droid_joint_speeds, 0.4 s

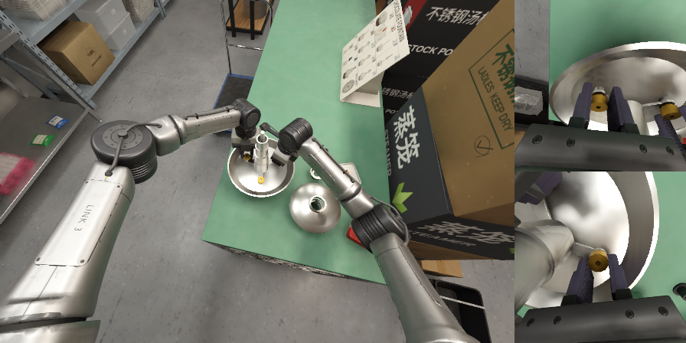R joints 46 14 -50 81 46 -93 -16, 578 -56 91, 9 17 -98, 88 -47 0, 24. L joints 81 11 -108 59 101 -76 -132, 595 64 91, -19 -1 -98, 3 -100 0, 24. Torso joints 469. Base. Camera 221 4 716, 43 3 -90, 6 -100 0

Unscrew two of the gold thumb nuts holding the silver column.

[0.25, 0.01, -0.24, -0.34, 0.49, 0.03, -1.71, 1.00, 0.04, 0.22, -0.04, 0.30, 0.08, 0.36, 1.69, 1.00, -0.001, 0.000, 0.000, 0.000]
